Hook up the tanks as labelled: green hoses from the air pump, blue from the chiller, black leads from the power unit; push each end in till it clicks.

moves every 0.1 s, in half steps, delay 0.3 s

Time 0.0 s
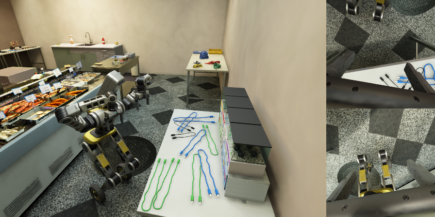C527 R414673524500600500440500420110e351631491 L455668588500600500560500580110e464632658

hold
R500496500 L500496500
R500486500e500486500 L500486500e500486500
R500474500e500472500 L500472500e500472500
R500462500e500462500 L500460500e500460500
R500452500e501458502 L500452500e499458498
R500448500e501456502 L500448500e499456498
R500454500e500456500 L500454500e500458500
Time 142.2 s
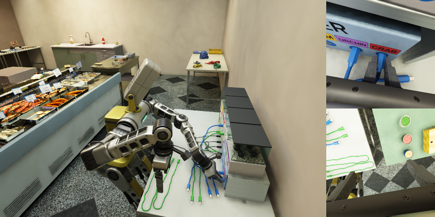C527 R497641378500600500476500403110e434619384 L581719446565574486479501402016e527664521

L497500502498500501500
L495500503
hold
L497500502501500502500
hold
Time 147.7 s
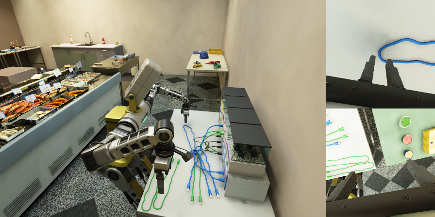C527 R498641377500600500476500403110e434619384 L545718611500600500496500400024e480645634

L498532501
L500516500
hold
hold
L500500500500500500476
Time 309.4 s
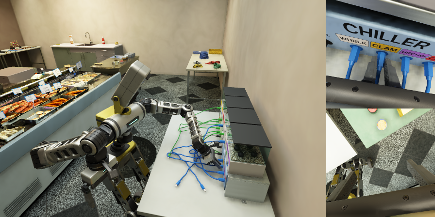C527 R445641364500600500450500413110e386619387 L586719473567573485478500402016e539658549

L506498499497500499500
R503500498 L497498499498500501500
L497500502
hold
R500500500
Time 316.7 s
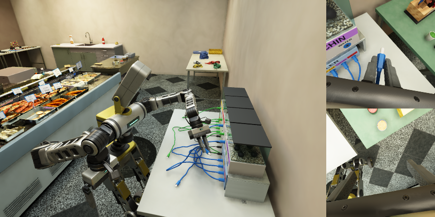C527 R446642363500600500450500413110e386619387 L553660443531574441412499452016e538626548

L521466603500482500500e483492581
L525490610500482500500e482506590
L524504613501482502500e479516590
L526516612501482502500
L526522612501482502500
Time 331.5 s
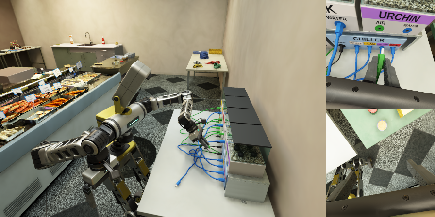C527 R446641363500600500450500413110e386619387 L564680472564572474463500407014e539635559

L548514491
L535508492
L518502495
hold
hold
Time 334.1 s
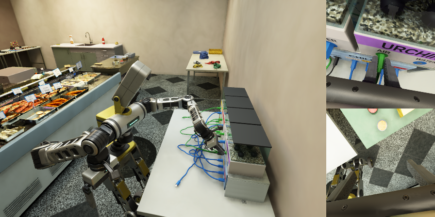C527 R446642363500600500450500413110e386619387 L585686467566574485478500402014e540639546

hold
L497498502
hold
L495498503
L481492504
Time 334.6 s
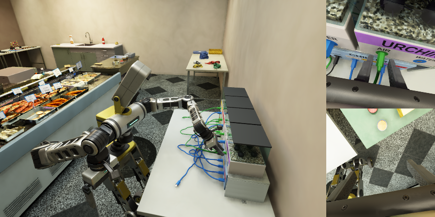C527 R446642363500600500450500413110e386619387 L584686467566574485478500402032e540639546

L462484505500506500500
L444476506500516500500e498482529
L438474505500526500500e497482539
L445480501500532500500e496486541
L454490496500536500500
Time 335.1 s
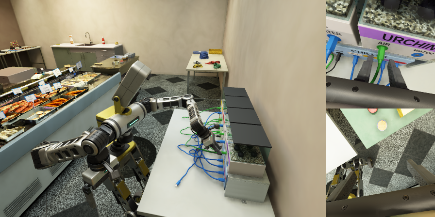C527 R446642363500600500450500413110e386619387 L579683468565574483475500403032e540638548

L458498494500538500500
L457502492501538502500
L456506491501538502500
L456510488500540500500
L459514489500540500500
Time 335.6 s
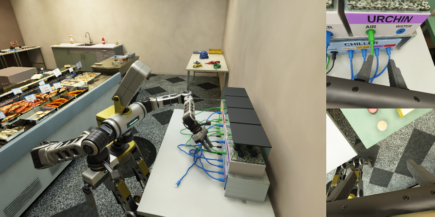C527 R446642363500600500450500413110e386619387 L565680468557574464446500416032e539635559

L460518490500538500500
L461520488498538501500
L461520488499538503500e495502516
L463522487500538500500
L464522488500538500500
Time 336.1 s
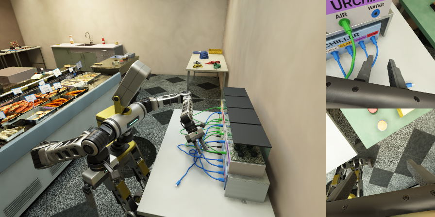C527 R446642363500600500450500413110e386619387 L554683465541574447420501440032e538638566

L464524488500538500500
L465526487500538500500
L465528487500538500500
L466526489500538500500
L466528489500540500500
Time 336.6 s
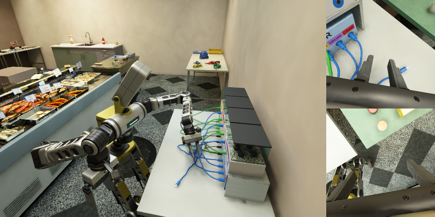C527 R446642364500600500450500413110e386619387 L544689462519574436404500472032e537640569

L465528487500540500500
L468530488500538500500
L469530490500538500500
L469532490500540500500
L469532490500540500500
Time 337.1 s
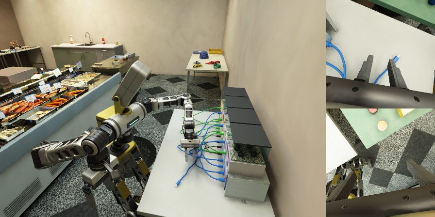C527 R446642363500600500450500413110e386619387 L534697459495574433400500507032e538644567

L471534489500538500500
L471536489500538500500
L471544489499536498500
L474544490499528498500
L481540495500516500500
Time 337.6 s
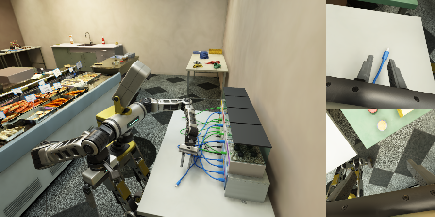C527 R446642363500600500450500413110e386619387 L526707456470574440410499544032e539653560

L491526496
L497512499
hold
hold
hold
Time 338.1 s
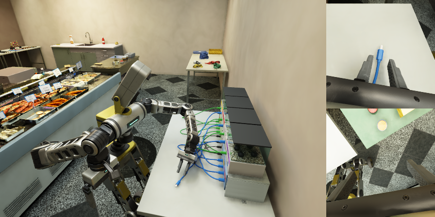C527 R446642363500600500450500413110e386619387 L521715454462574445417500556032e539659555

L494510490e502494487
L488522479e502500478
L483538473e498518469
L483552473
L486550480
L495536491
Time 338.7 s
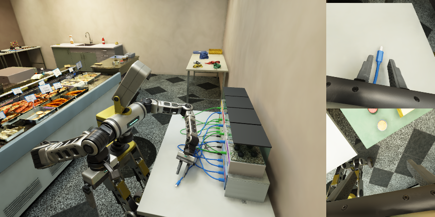C527 R446642363500600500450500413110e386619387 L520718451462574444417500556032e539660551

L499518498
L500506500
hold
L500504500502500499468
hold
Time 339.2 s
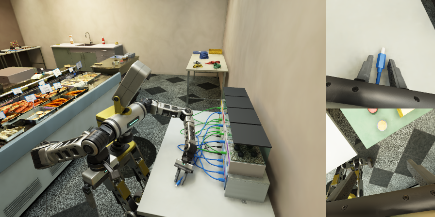C527 R446642364500600500450500413110e386619387 L517727448462574444417500556032e538665547

hold
hold
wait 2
L502488499
L503470501500496500500
L509450500500484500500
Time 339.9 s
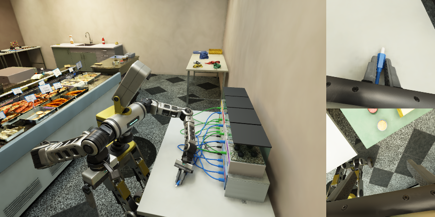C527 R446642364500600500450500413110e386619387 L517727448462574445417500556016e538665547

L514442501500472500500
L515446503500466500500
L517454502500462500500
L519460501500462500500
L521462500500460500500
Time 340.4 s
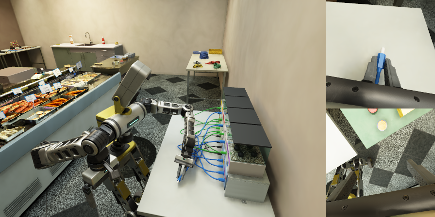C527 R446642363500600500450500413110e386619387 L519717448471575440410500544016e539658550

L522462502500460500500
L524462502501460502500
L527464503501460502500
L529466502500458500500
L528466500500458500500e501490493
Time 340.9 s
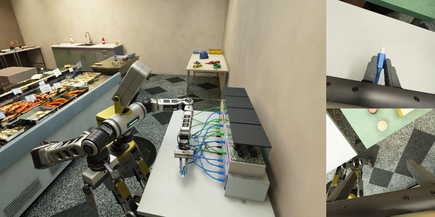C527 R446642363500600500450500413110e386619387 L525705449496575433400500506016e540647554

L531468501500460500500e501490490
L531470501500460500500e501488486
L531472503500460500500
L533472502500460500500
L535474501500460500500
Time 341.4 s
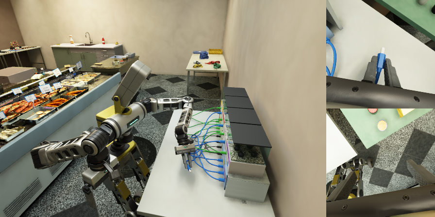C527 R446641363500600500450500413110e386619387 L533696449521575437405500470016e540645553

L537474500500460500500
L537476500500460500500
L538478499500460500500e499486470
L538480499500460500500e497480467
L539484501500460500500
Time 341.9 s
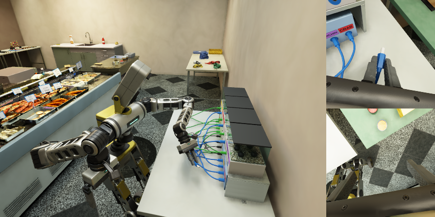C527 R446642363500600500450500413110e386619387 L542690449540574447420500440016e540643548

L541484500500462500500
L542486497500462500500
L542490497500460500500
L545494498500460500500
L548498496500462500500
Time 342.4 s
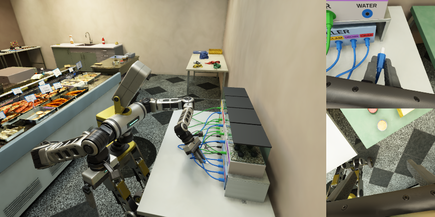C527 R446641364500600500450500413110e386619387 L553685449557574464446500416016e539639540

L554504495500472500500
L560508492500482500500
L552508491500490500500
L537506493
L519504496
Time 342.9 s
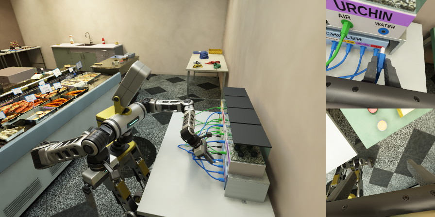C527 R446642363500600500450500413110e386619387 L566685448565574484475500403016e537640529

hold
hold
hold
hold
L506498499501500502500
L514498497
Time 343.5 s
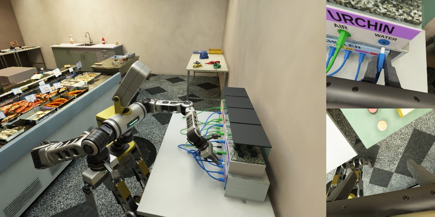C527 R446642363500600500450500413110e386619387 L573686446565574485478500402016e537641527

L520498495
L523498496
L523500496
L524500493498500497500
L528498493
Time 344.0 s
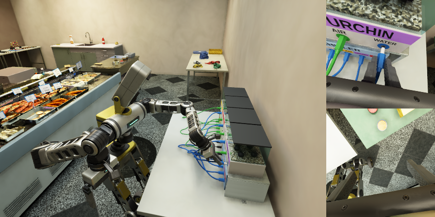C527 R446642363500600500450500413110e386619387 L576686446565575486478500402016e536641526

L535498492499500494500
L536498494498500492500
L542498493
L542498493495500491500
L533498493
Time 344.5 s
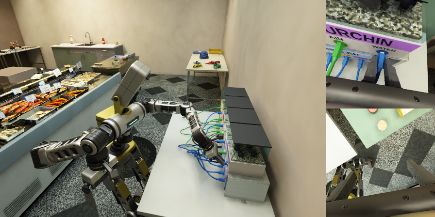C527 R445641364500600500450500413110e386619387 L579686445565575486478501402016e536642524

L523498496497500495500
L515498498498500497500
L504498500497500499500
L497498502498500501500
L496498500
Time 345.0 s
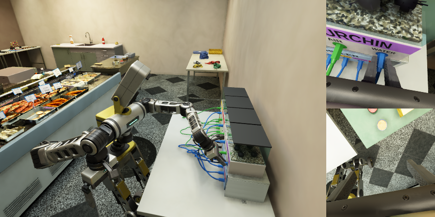C527 R445641364500600500450500413110e386619387 L580686445565574486478501402016e536642524

hold
hold
L496498500501500502516
hold
hold
hold
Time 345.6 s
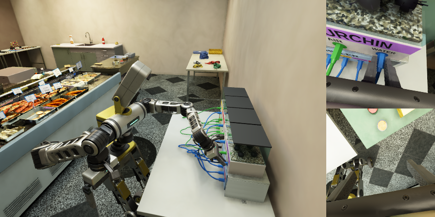C527 R446642363500600500450500413110e386619387 L580686445565574486478500402016e536642524

L494500501
L484496504
L465482508
L448466513e503472517
L438448517
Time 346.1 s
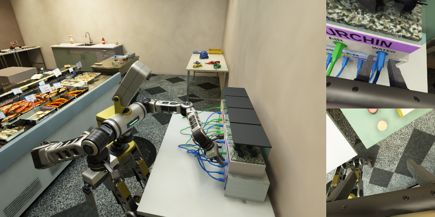C527 R446642363500600500450500413110e386619387 L579686445565575486478500402032e536642524

L438432521500500500500
L440424524500500500538
L443422532
L443430537
L446440542
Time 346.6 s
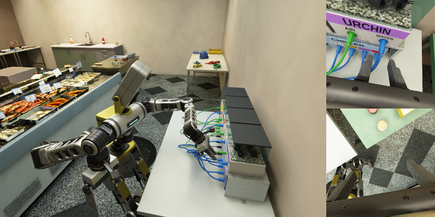C527 R446642363500600500450500413110e386619387 L564673449565575485478500402032e536632530

L454456537
L468474529
L482488517
hold
hold
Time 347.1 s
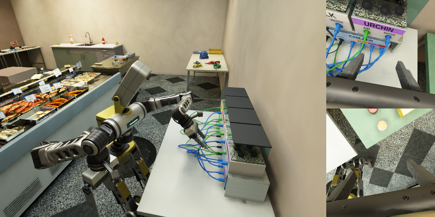C527 R446642363500600500450500413110e386619387 L552658458565575485478500402070e536626535

hold
hold
hold
hold
hold
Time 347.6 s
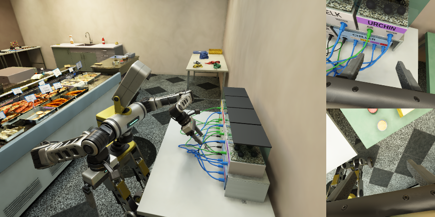C527 R446642363500600500450500413110e386619387 L549656461565575486478500402070e536625536

hold
hold
hold
hold
hold
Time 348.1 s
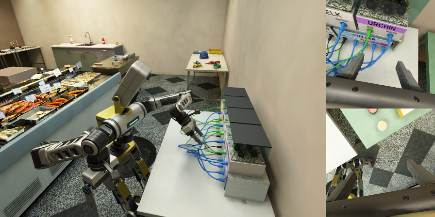C527 R446642363500600500450500413110e386619387 L549656461565575486478500402070e536625536

done
